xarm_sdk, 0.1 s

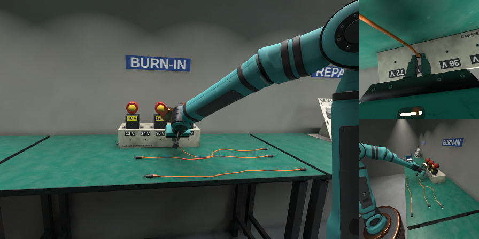R 665 404 856, 77 11 -62, -14 99 0, 11. Camera -255 401 1132, 98 -2 -19, -1 -100 3
arm.set_servo_cartesian([665.3, 404.4, 855.7, -180.0, 51.4, -172.1])
arm.set_gripper_position(84)

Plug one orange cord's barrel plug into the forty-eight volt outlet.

arm.set_servo_cartesian([673.0, 406.0, 856.0, -180.1, 52.1, -172.0])
arm.set_gripper_position(0)
